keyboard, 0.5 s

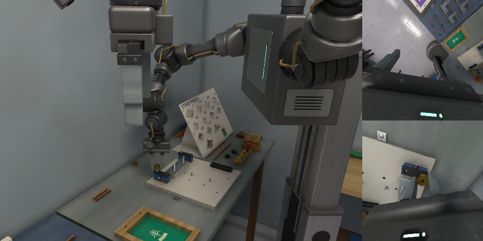R -92 618 1077, 0 100 0, -100 0 1, 28. L -55 116 378, 0 100 0, -2 0 100, 110. Base. Camera 703, 1 36 93, 100 -2 0

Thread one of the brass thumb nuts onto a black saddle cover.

R> f10 x28
